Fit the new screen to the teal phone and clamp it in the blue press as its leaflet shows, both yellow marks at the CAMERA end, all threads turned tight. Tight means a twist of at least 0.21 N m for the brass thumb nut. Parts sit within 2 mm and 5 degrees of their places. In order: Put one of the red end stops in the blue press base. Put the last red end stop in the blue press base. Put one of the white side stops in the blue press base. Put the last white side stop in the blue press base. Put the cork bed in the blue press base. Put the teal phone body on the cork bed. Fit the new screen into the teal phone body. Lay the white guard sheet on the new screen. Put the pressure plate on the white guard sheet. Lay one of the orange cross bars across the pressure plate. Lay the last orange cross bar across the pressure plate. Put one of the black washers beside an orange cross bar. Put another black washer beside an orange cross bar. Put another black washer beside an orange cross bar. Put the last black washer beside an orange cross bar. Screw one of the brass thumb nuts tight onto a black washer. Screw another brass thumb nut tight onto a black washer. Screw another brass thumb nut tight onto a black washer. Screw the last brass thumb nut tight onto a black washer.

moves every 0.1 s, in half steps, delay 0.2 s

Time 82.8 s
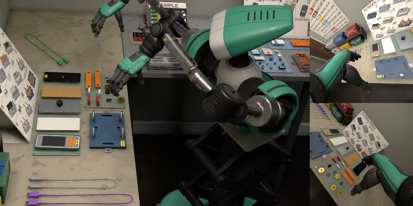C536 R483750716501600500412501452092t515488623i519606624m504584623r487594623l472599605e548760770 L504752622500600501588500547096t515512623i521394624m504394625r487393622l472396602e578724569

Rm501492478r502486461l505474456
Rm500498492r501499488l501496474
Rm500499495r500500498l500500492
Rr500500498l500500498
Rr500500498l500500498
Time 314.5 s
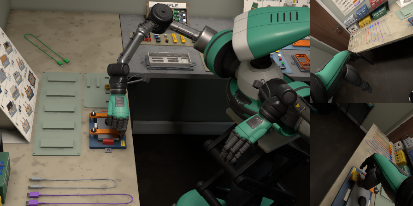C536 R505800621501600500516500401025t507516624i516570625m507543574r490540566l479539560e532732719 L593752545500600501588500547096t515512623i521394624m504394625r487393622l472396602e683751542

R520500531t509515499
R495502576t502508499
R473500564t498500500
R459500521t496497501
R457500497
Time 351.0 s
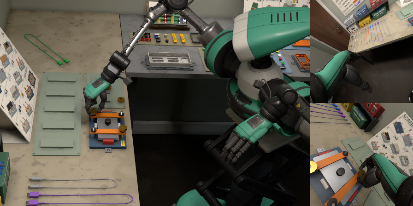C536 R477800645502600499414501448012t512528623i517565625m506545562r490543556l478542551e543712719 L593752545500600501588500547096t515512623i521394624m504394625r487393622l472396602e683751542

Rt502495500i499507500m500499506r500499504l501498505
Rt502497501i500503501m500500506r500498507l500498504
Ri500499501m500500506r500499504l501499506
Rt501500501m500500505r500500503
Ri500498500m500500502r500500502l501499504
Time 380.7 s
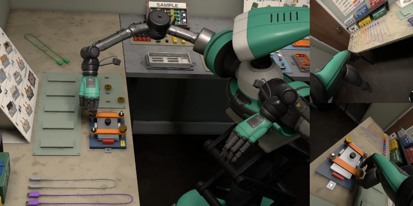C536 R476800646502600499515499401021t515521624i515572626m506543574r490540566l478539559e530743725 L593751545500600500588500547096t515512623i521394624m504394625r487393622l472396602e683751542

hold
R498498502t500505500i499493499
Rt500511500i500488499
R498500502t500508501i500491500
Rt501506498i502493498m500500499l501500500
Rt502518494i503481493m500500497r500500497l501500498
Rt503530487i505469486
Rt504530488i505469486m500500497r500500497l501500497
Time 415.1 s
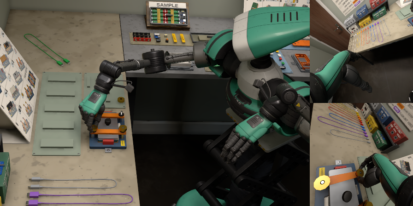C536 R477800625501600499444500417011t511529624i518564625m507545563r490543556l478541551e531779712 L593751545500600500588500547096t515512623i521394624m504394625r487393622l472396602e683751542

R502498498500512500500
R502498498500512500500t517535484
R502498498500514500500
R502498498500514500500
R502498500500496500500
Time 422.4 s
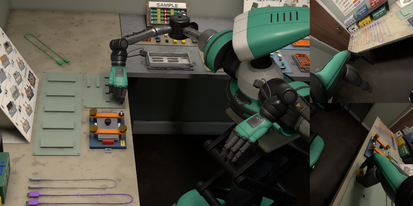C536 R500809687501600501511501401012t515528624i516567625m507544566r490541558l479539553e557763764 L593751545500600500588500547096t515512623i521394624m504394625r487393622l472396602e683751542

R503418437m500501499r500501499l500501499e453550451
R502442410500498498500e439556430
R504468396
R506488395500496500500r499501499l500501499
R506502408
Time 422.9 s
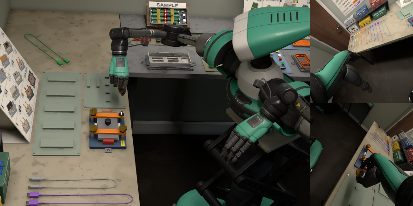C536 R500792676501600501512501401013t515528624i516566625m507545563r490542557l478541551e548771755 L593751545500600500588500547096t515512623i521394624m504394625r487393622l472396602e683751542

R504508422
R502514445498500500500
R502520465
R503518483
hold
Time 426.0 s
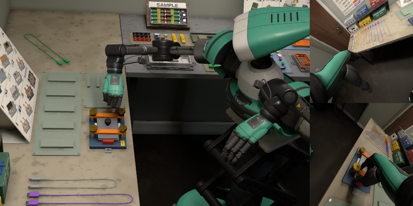C536 R496799657501600500506500400009t517531623i516565625m507545563r490543556l478542550e540780740 L593752545500600501588500547096t515512623i521394624m504394625r487393622l472396602e683751542

R555498488t500495500m500499506r500500504l501498505
R537500459i500504500
R501500447i499503501r500500503
R467500451i499505501
R443498478i499504501r500499501
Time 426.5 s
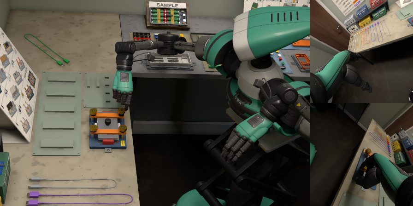C536 R505799660500600501505501400018t516523624i516567625m507544568r490543559l478540554e545778748 L593751545500600500588500547096t515512623i521394624m504394625r487393622l472396602e683751542

R438500507i498502500
R462500539i499499500r500499501e502486514
R496500556i500498500m500500501l500500501
R531498549m500500503r500500502l500500502
R555500525t499500500m500500504r500500502l500499502
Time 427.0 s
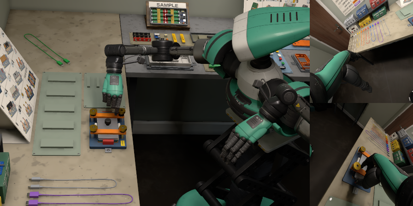C536 R495799657501600501506500400021t516522624i515573626m507544569r490542561l479540555e540780740 L593752545500600501588500547096t515512623i521394624m504394625r487393622l472396602e683751542

R557500488m499500502r500500502l500500502
R541502458m499500502
R504502444i500504500r500499501l501500501
R469502449m500500501
R443500474500500500500i499506500r500499501
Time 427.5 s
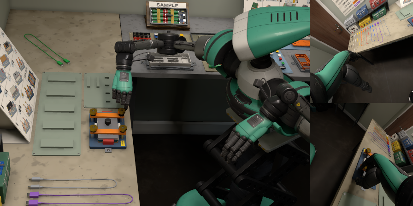C536 R505799661500600501505501400018t515522624i516567625m506544573r490541564l478540558e545777749 L593751546500600500588500547096t515512623i521394624m504394625r487393622l472396602e683751542

R436500505i498504500
R462502537i498499500
R496500556i499498500
R531498547r500500501l500500501
R555498523m500500501
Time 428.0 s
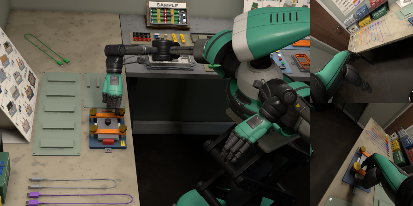C536 R495799657501600500506500400022t515522624i515574625m506544573r490540565l479539559e540780741 L593752545500600501588500547096t515512623i521394624m504394625r487393622l472396602e683751542

R557500488i501498500
R541502458
R504502444i500504501
R468500447i500506501
R444500473i499507501
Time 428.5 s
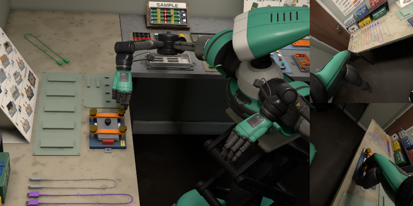C536 R505799661500600501505501400018t515522624i515566625m506543574r490540566l479539560e545778749 L593751546500600500588500547096t515512623i521394624m504394625r487393622l472396602e683751542

R434502506i498505500
R460502538
R496500556i499498500e519482541
R533498547e530476558
R555498523i500497500
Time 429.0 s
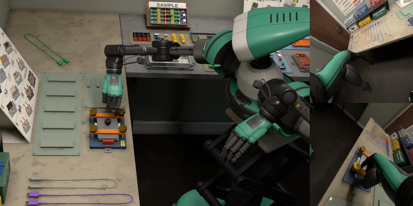C536 R495800657501600500506500400021t515522624i515574625m506543574r490540566l479539560e540780740 L593752545500600501588500547096t515512623i521394624m504394625r487393622l472396602e683751542

R556500486
R541502458
R504502444i500504500
R469500449i499506501
R443500474i499507501
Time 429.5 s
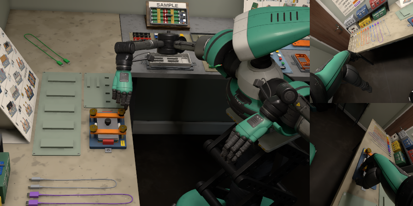C536 R505799661500600501505501400018t515522624i516566625m506543574r490540566l479539560e545777749 L593751546500600500588500547096t515512623i521394624m504394625r487393622l472396602e683751542

R434500506i498506501
R460502538i499499499
R495500554i499498499
R533498547i500497500
R555500523i500498500
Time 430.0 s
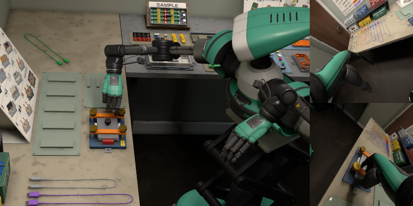C536 R495800657501600500506500400022t515522624i515574626m506543574r490540566l479539560e540780741 L593752545500600501588500547096t515512623i521394624m504394625r487393622l472396602e683751542

R556500486
R541502458
R504500444i500504501
R469500449i499506501
R443500474i499506501
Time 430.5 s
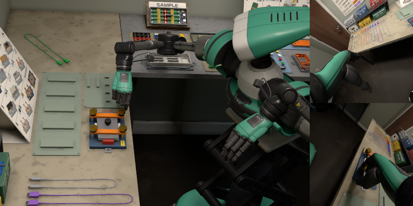C536 R505799661500600501505501400018t515522624i516567625m506543574r490540566l479539560e545778749 L593751546500600500588500547096t515512623i521394624m504394625r487393622l472396602e683751542

R436502505i498504500
R462502537i499499500
R496500556i499498500
R531498547i500497500e530478556
R555498523
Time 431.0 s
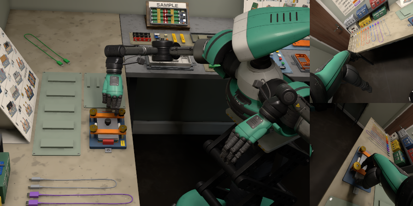C536 R495800657501600500506500400022t515522624i515574626m506543574r490540566l479539560e540780741 L593752545500600501588500547096t515512623i521394624m504394625r487393622l472396602e683751542

R556500486
R541502456
R504500440i500503500
R473498440i499506500
R468498459
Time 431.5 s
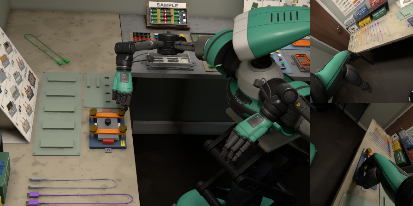C536 R505800660500600501505501400018t515522624i516567625m506543574r490540566l479539560e545777749 L593751546500600500588500547096t515512623i521394624m504394625r487393622l472396602e683751542

R481498483i498504500
Ri499500500
Ri500499500
hold
hold
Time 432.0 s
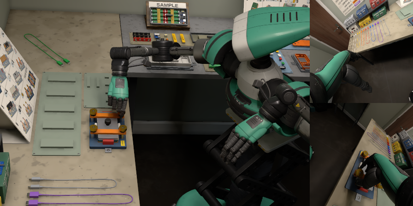C536 R501799652501600501506501400021t515522624i515573625m506543574r490540566l479539560e540781740 L593752545500600500588500547096t515512623i521394624m504394625r487393622l472396602e683751542

R500500510
R500500522
R489500528
R476500525
R467500522i500493500
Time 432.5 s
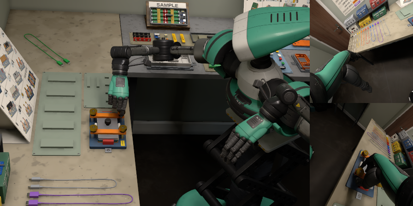C536 R501799654500600500506500400021t515522624i515574625m506543574r490540566l479539560e541780741 L593752545500600501588500547096t515512623i521394624m504394625r487393622l472396602e683751542

R468502512i500489499
R482500467i501488499
R501498423
R525496435i501500500
R541498477i500502500
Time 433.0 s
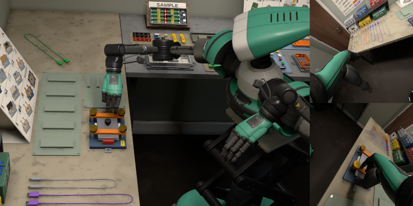C536 R495800656501600500505500400020t515522624i515570625m506543574r490540566l479539560e540780739 L593751545500600500588500547096t515512623i521394624m504394625r487393622l472396602e683751542

R545500500i500503500
R544500498t508503501
R545498490t513506501
R541498491t515512500
R524500530t510516499e520486545
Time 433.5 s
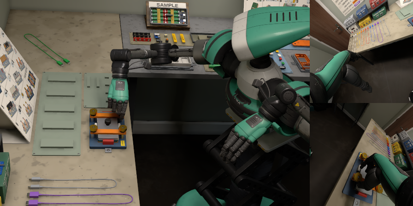C536 R502800648500600501505501400029t505513624i515571625m506543574r490540566l479539560e539782736 L592751546500600500588500547096t515512623i521394624m504394625r487393622l472396602e683751542

R499502575t503508499
R475502565t497500500
R461500523t496497500
R457500499t496497500
R452500502
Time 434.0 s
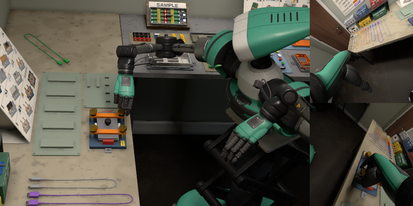C536 R505800657500600500505500400017t519526624i515572625m506543574r490540566l479539560e543779746 L593751545500600501588500547096t515512623i521394624m504394625r487393622l472396602e683751542

R454502514i498491499
R463502511i498488499
R482498467i500487499
R501496423i500494500
R525498435i501500500
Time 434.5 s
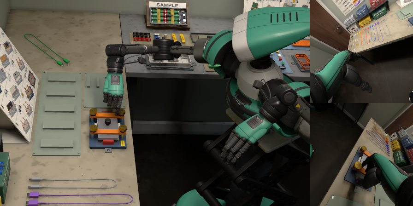C536 R496800658501600500506500400021t515523624i515573625m506543574r490540566l479539560e541780741 L593752545500600501588500547096t515512623i521394624m504394625r487393622l472396602e683751542

R541500477i500503500
R545500502i500503500
R545500500t508503501
R545498490t514505501
R543498490t517510501
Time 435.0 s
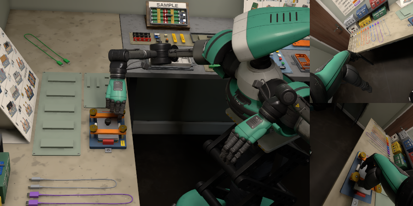C536 R500800648500600501505501400024t504518623i515571625m506543574r490540566l479539560e538782736 L592752545500600501588500547096t515512623i521394624m504394625r487393622l472396602e683751542

R532500529t520515500
R509500572t514519499
R479500565t500504499
R461500521t494498500
R466500480t493495500
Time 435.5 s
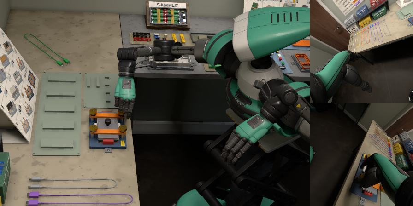C536 R507800654500600501506501400017t521525624i515571625m506543574r490540566l479539560e543780744 L593752545500600501588500547096t515512623i521394624m504394625r487393622l472396602e683751542

R476498466
R479500475i498502500
Ri498500500
Ri499500500
hold
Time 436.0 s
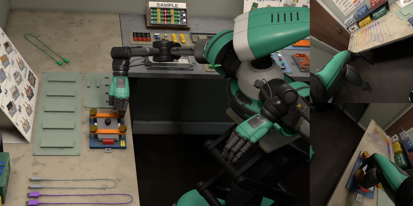C536 R501800652501600501506501400020t515522624i516572625m506543574r490540566l479539560e540781739 L593752545500600501588500547096t515512623i521394624m504394625r487393622l472396602e683751542

hold
hold
R500500498
R500500498
hold
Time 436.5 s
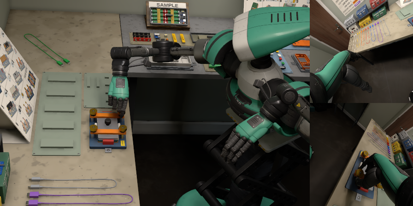C536 R501800652500600501506501400020t515522624i515572625m506543574r490540566l479539560e540781739 L593751545500600500588500547096t515512623i521394624m504394625r487393622l472396602e683751542

hold
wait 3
R500500502t500504500i500495500
R501500504t500510500i501489500
Rt500503500i501496500
Rt500507499i501493498m500500499r500500499l500500499
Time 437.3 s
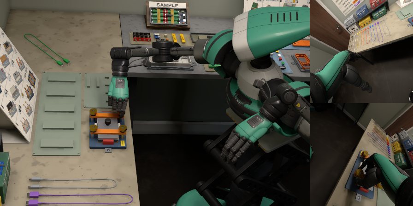C536 R501800652500600501506501400017t515524624i515569625m506543574r490540566l479539560e540781739 L593751545500600500588500547096t515512623i521394624m504394625r487393622l472396602e683751542

Rt502519494i503480493m500500497r500500497l500500497
R500498500500502500500t503531488i505469487
R500498500500504500500t503531487i505469486m500500497r500500497l501501497
R500498500500508500500t503533487i506468486m500500497r500500497l501501498
R500498500500514500500t502532487m500500497l501501498
R502498502500520500500m500500497r500500497l500500498e507490517
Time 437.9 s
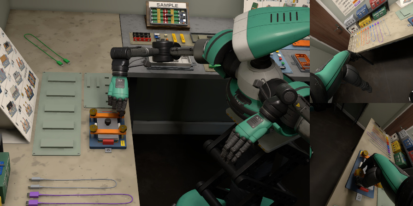C536 R501800652501600501504501400011t516528624i515566625m506544571r490540563l479540557e540781740 L593751545500600501588500547096t515512623i521394624m504394625r487393622l472396602e683751542

R500498502500526500500m500500497l500500498
R500498502498530500500m500500497r500501497l500500498
R500496500498534500500
R500496500500534502500t507532487m500500497r500501498l500501498
R498496500500534502500
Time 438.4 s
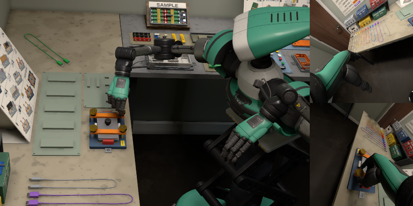C536 R501800652501600500485501401011t513529624i515565625m506544566r490540559l479540553e542780743 L593751545500600501588500547096t515512623i521394624m504394625r487393622l472396602e683751542

R498498502500534500500
R500498502500534500500t510533486m500501499r499501499l500501499
R500496502500534500500
R500496502500526500500
R500496502500518500500t514533486r500501499
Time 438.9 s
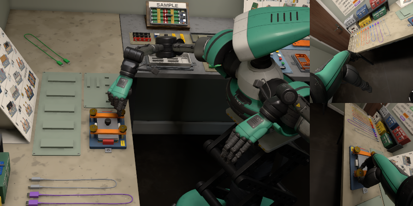C536 R501800652501600500456501410010t509529623i516564625m506544563r490542557l478542551e543779746 L593751545500600501588500547096t515512623i521394624m504394625r487393622l472396602e683751542

R500496502500512500500
R500496502500512500500
R500496502500512500500
R500496502500512502500t516533486i505470487
R500496502500512502500
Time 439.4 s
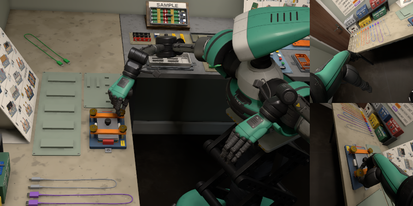C536 R501800652501600500442500419010t509529623i516564625m506545563r490543556l478542551e544779746 L593751545500600501588500547096t515512623i521394624m504394625r487393622l472396602e683751542

R500496502502514500500
R502496502502514500500
R502498502500512500500t515533486i506471488
R502498502500512500500
R502498502500500500500
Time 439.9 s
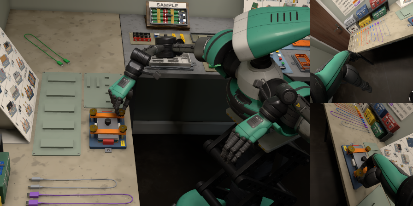C536 R501800652500600500434501425011t511529624i515564625m506545563r490543556l478542551e543779746 L593752545500600501588500547096t515512623i521394624m504394625r487393622l472396602e683751542

hold
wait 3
Rt513528489i504475491
Rt506512497i502489497
Rt500499500i500501500
Rt500499500
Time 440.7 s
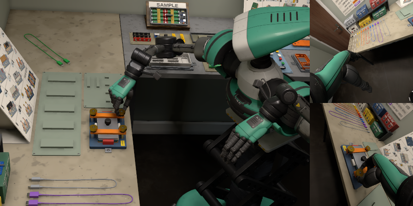C536 R501800652500600500433500426011t512529624i515565625m506545563r490543556l478542551e544779746 L593752545500600501588500547096t515512623i521394624m504394625r487393622l472396602e683751542

Rt501498500i500501500
Rt501498500i500501500
Rt501495500i500504500m500500501r500500501
R500500500t502495500i500506500m500499505r500499502l500499501
Rm500500506r500498506l501498505
Ri500501500m500500506r500499504l501498507
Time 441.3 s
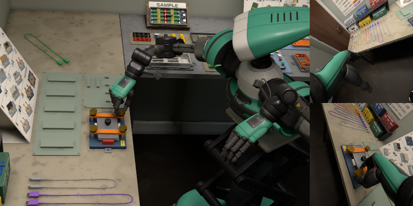C536 R501800652500600500433500426017t512525624i515569625m506545563r490543556l478542551e543779746 L593751545500600501588500547096t515512623i521394624m504394625r487393622l472396602e683751542

Rt501500501m500500506r500499506
Ri500498500m500499505r500499505l500500503
Rl500500502
hold
Rr500500501
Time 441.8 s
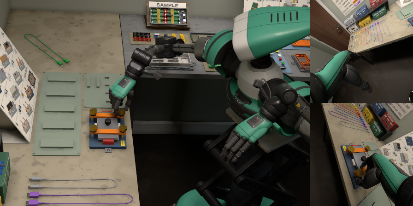C536 R501800652500600500433500426022t514521625i515572625m506544572r490540564l479540558e543779746 L593751545500600500588500547096t515512623i521394624m504394625r487393622l472396602e683751542

R500498500t501499500i500501500l500499501
R500482500t501493500i500507500
R500460500t500488500i500512500
R501434506t500484500i500515500l501500500
R502418514i500511500m500500501
R506416525
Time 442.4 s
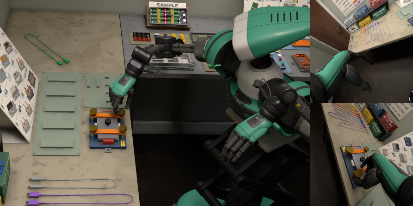C536 R501796652500600500433500426030t515516625i515578626m506543574r490540566l478539560e543778745 L593751545500600500588500547096t515512623i521394624m504394625r487393622l472396602e683751542

R511422537
R512434543
R512446543
R510460535
R509468527
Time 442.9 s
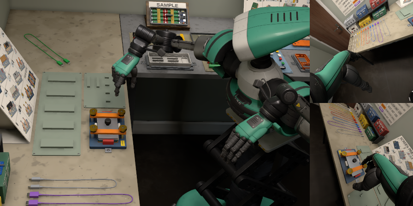C536 R503777659500600500433500426047t515504625i515589626m506543575r490540566l479539560e541772746 L593751545500600501588500547096t515512623i521394624m504394625r487393622l472396602e683751542

R505480517
hold
hold
hold
hold
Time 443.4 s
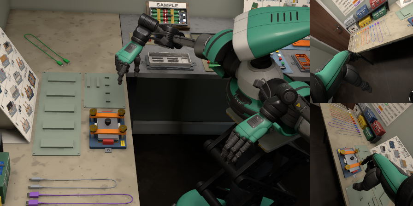C536 R505770665500600500433500426047t515504625i515589626m506543575r490540566l479539560e543769750 L593751545500600501588500547096t515512623i521394624m504394625r487393622l472396602e683751542

hold
hold
hold
hold
hold
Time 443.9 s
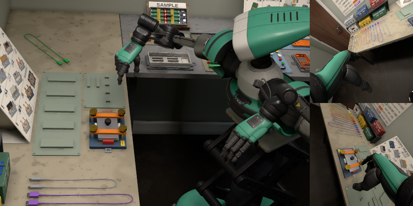C536 R505770665500600500433500426047t515504625i515589626m506543575r490540566l479539560e543769750 L593751545500600500588500547096t515512623i521394624m504394625r487393622l472396602e683751542

hold
